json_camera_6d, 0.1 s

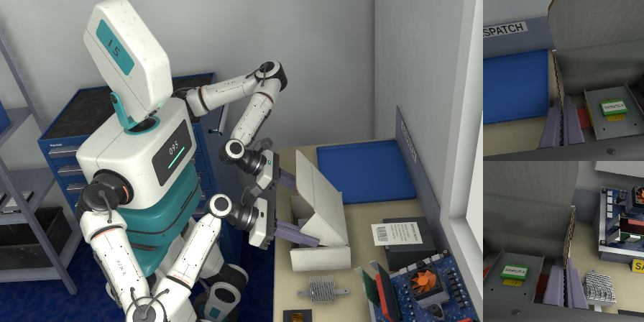R 183 201 1147, 93 34 16, -8 58 -81, 2. L 198 86 1304, 88 43 22, -8 58 -81, 2. Base. Camera 946, -17 -81 -57
{"right": {"position": [0.183, 0.201, 1.147], "rotation": [0.363, -0.740, -0.566, -0.075, 0.583, -0.809], "gripper": 0.002}, "left": {"position": [0.198, 0.086, 1.304], "rotation": [0.477, -0.690, -0.545, -0.080, 0.583, -0.809], "gripper": 0.002}, "base": [0.000, 0.000, 0.000]}

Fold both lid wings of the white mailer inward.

{"right": {"position": [0.182, 0.201, 1.147], "rotation": [0.365, -0.739, -0.567, -0.077, 0.582, -0.809], "gripper": 0.000}, "left": {"position": [0.198, 0.086, 1.304], "rotation": [0.477, -0.693, -0.541, -0.072, 0.582, -0.810], "gripper": 0.018}, "base": [0.000, 0.000, 0.000]}
